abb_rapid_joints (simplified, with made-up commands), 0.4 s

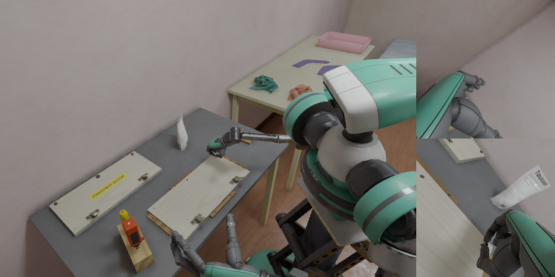R joints -30 25 30 122 7 -69 32, 304 -515 65, -6 -16 -99, 76 -65 6, 1, tips 17 34 106, 19 55 108, 6 44 73, -10 40 65, -21 39 58. L joints 25 26 13 121 79 -61 69, 488 173 507, 14 -99 8, -99 -14 1, 96, tips 15 12 123, 21 -106 124, 4 -106 125, -13 -107 122, -28 -104 102. Torso joints 333. Base. Camera 530 468 970, -15 -77 -61, -98 21 -3
T_ROB_R: MoveAbsJ [-29.8,25.1,29.9,122.1,7.3,-69.3,31.8], v10, fine, tool0;
T_ROB_R: g_MoveTo 0.9;
T_ROB_R: Set_thumb [17.1,33.8,106.3];
T_ROB_R: Set_index [18.6,55.4,108.2];
T_ROB_R: Set_middle [6.2,43.8,72.5];
T_ROB_R: Set_ring [-9.8,40.1,64.7];
T_ROB_R: Set_little [-21.5,38.9,58.3];
T_ROB_L: MoveAbsJ [24.6,25.6,12.6,120.9,79.0,-60.8,68.7], v10, fine, tool0;
T_ROB_L: g_MoveTo 96.0;
T_ROB_L: Set_thumb [15.0,12.0,123.1];
T_ROB_L: Set_index [21.1,-105.6,124.2];
T_ROB_L: Set_middle [4.0,-106.2,125.3];
T_ROB_L: Set_ring [-12.6,-106.9,121.5];
T_ROB_L: Set_little [-28.1,-104.4,102.2];
Set_torso [332.9];
Set_base [0.0,0.0,0.0];

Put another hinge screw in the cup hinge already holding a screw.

T_ROB_R: MoveAbsJ [-21.4,26.4,14.7,124.3,1.7,-73.5,32.2], v300, fine, tool0;
T_ROB_R: g_MoveTo 0.3;
T_ROB_R: Set_thumb [17.2,34.0,106.1];
T_ROB_R: Set_index [18.6,55.1,107.9];
T_ROB_R: Set_middle [5.7,43.8,73.1];
T_ROB_R: Set_ring [-9.8,40.2,64.6];
T_ROB_R: Set_little [-20.9,38.9,58.7];
Set_base [0.1,0.1,0.0];
